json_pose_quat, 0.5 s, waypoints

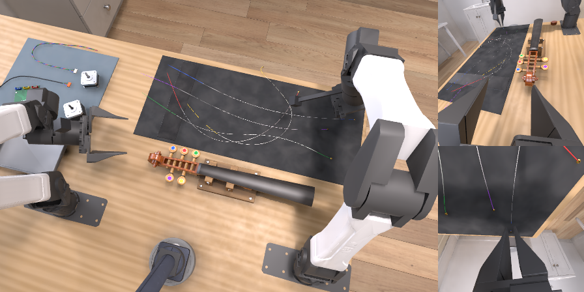R 444 -305 44, 16 -36 -92, 92 40 1, 11. L 233 181 105, 31 -88 -35, -91 -18 -37, 75. Camera 45 -99 758, 32 9 -94, 25 -97 0
{"right": {"position": [0.444, -0.305, 0.044], "rotation": [0.168, 0.537, 0.820, -0.107], "gripper": 0.011}, "left": {"position": [0.233, 0.181, 0.105], "rotation": [0.229, 0.560, -0.599, 0.524], "gripper": 0.075}}

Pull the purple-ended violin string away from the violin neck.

{"right": {"position": [0.482, -0.237, 0.040], "rotation": [0.133, 0.285, 0.948, -0.042], "gripper": 0.022}}
